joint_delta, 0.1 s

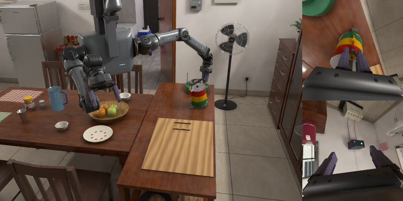R joints 49 -3 2 103 -16 -101 13, 674 -225 621, 78 0 -62, 0 100 0, 94. L joints 58 104 -136 52 -19 48 -9, -46 844 224, 1 -6 -100, 97 25 0, 23. Torso joints 563. Base. Camera 1670 -490 1144, -80 38 -46, 44 90 -3

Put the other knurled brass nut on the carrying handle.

R499500500501500500500500 L522486452475531523490477
